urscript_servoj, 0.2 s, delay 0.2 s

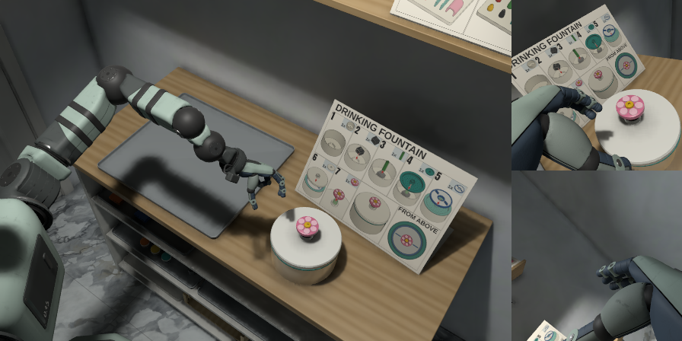R joints 136 123 52 132 9 -2 -11, 445 -335 341, 54 83 16, 83 -55 4, 81, tips 13 -10 103, 18 89 104, 3 90 105, -11 90 102. L joints 118 52 71 103 57 14 -5, 591 222 232, 20 -42 -88, -90 -44 0, 61, tips 13 -2 105, 20 -76 105, 5 -76 105, -8 -34 55. Torso joints 673. Camera 503 -506 1193, 5 65 -76, 100 -8 0
servoj([2.3667, 2.1389, 0.9008, 2.2983, 0.1531, -0.0365, -0.1969]) # right
rq_move(0) # right
set_thumb([0.013, -0.010, 0.103]) # right
set_index([0.018, 0.089, 0.104]) # right
set_middle([0.003, 0.090, 0.105]) # right
set_ring([-0.011, 0.090, 0.102]) # right
servoj([2.0643, 0.9048, 1.2380, 1.8023, 1.0007, 0.2492, -0.0861]) # left
rq_move(62) # left
set_thumb([0.013, -0.002, 0.105]) # left
set_index([0.020, -0.076, 0.105]) # left
set_middle([0.005, -0.076, 0.105]) # left
set_ring([-0.008, -0.034, 0.055]) # left
set_torso([0.673])

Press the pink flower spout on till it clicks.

halt
